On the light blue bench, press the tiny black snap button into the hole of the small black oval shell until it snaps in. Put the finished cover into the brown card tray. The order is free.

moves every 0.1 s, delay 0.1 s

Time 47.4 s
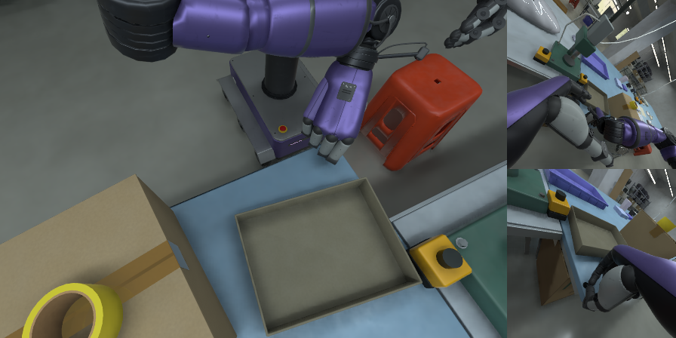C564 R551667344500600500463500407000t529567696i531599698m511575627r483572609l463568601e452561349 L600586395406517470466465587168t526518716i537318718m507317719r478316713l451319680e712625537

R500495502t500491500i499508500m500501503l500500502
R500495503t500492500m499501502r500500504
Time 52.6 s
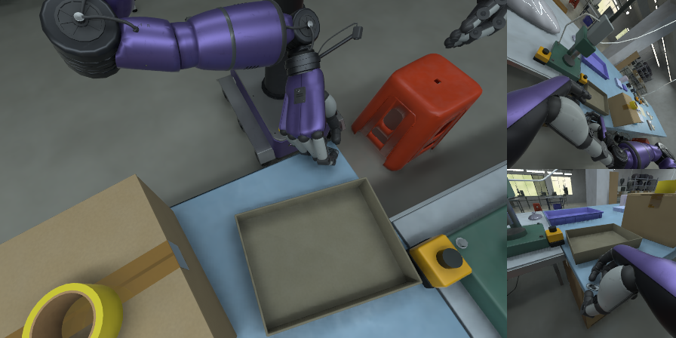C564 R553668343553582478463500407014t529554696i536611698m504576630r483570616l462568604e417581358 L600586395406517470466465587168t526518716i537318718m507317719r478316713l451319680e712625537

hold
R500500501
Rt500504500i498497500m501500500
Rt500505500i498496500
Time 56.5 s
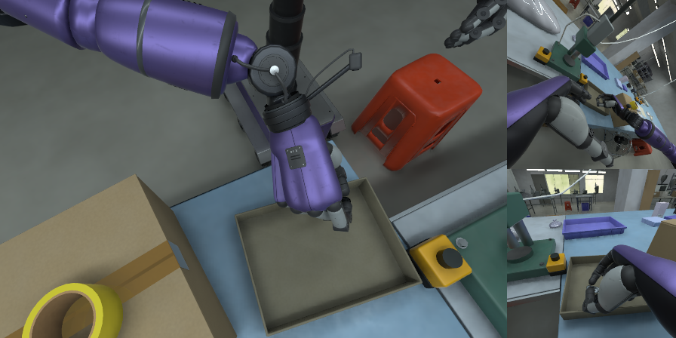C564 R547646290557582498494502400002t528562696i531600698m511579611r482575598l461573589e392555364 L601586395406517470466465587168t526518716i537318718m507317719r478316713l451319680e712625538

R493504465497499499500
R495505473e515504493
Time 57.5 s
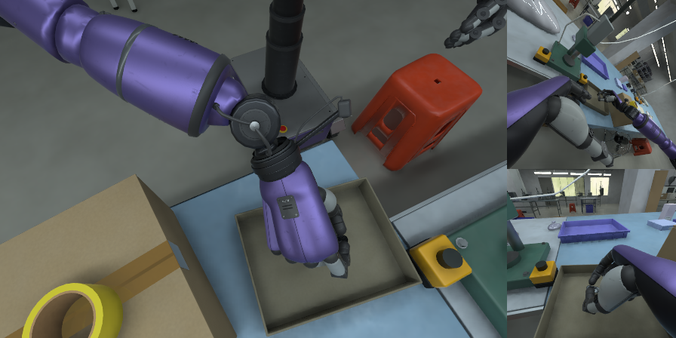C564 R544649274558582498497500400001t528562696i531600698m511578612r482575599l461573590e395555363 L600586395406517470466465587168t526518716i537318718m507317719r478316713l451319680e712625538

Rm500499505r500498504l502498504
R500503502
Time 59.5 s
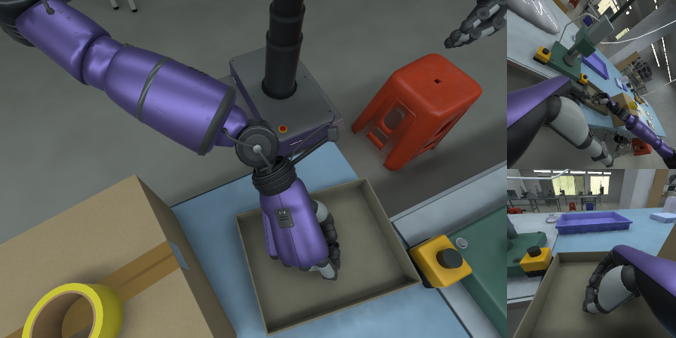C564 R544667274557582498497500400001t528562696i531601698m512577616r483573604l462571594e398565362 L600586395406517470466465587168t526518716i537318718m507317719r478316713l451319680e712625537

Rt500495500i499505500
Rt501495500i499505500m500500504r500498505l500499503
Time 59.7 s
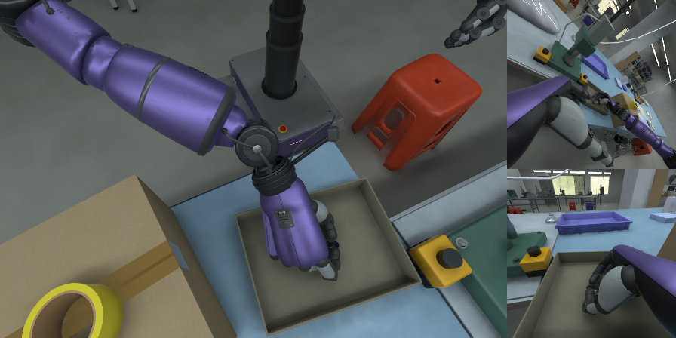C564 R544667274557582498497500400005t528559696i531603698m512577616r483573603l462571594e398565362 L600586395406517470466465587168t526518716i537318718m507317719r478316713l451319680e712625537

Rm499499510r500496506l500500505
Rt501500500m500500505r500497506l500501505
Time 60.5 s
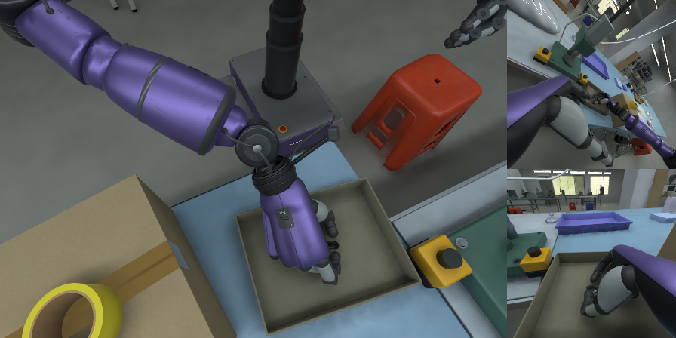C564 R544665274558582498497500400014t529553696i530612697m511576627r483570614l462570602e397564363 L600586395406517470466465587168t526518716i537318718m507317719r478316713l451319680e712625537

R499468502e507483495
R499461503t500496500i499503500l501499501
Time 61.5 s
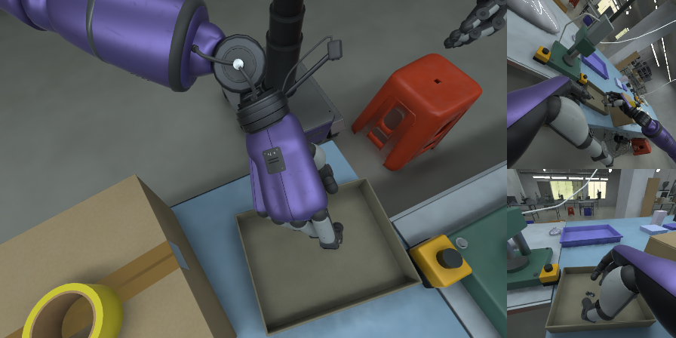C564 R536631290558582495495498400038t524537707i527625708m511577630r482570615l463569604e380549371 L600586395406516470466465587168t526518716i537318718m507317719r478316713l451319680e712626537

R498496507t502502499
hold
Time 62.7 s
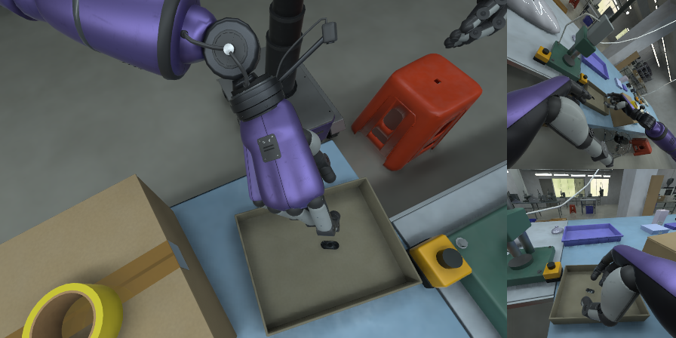C564 R535629293557582498497500400036t526539706i527625708m511577630r482570615l463569604e379548372 L600586395406517470466465587168t526518716i537318718m507317719r478316713l451319680e712626537

hold
hold
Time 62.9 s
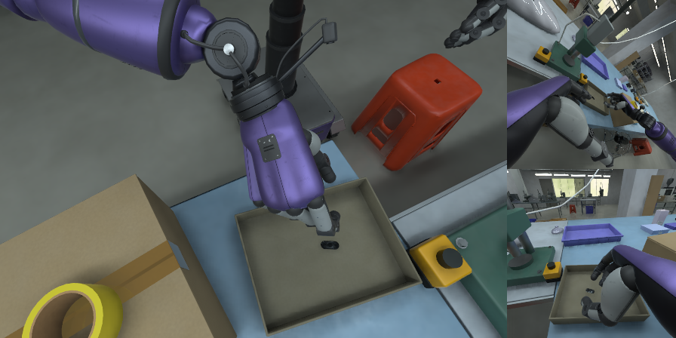C564 R535629293557582498497500400036t526539706i527625708m511577630r482570615l463569604e379548372 L600586395406517470466465587168t526518716i537318718m507317719r478316713l451319680e712626537

done
